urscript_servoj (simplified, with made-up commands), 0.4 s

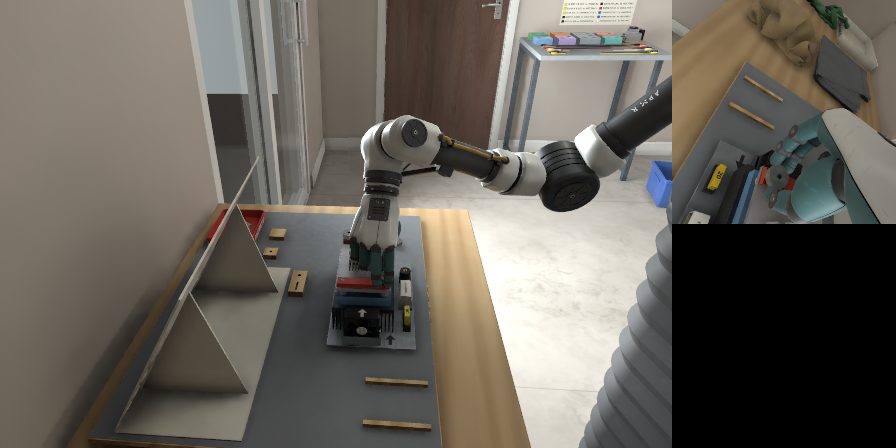R joints 29 20 85 52 -96 -58, 517 -265 953, 0 0 -100, 42 91 0, 18, tips 14 28 124, 24 62 125, 7 62 125, -10 40 66, -21 38 60. Torso joints 453. Base. Camera 728 378 1466, -17 -84 -52, -98 21 -2
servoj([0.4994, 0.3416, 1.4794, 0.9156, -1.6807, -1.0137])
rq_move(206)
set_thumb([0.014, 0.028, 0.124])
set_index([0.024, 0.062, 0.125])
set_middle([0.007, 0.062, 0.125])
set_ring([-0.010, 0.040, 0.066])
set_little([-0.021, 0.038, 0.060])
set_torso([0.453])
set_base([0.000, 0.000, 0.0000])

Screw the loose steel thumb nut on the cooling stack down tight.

servoj([0.2967, 0.2234, 1.7574, 0.4081, -1.4330, -0.2572])
rq_move(255)
set_thumb([0.016, 0.044, 0.120])
set_index([0.023, 0.054, 0.123])
set_middle([0.006, 0.056, 0.123])
set_ring([-0.010, 0.040, 0.061])
set_little([-0.020, 0.040, 0.055])
set_base([0.000, 0.000, -0.0003])
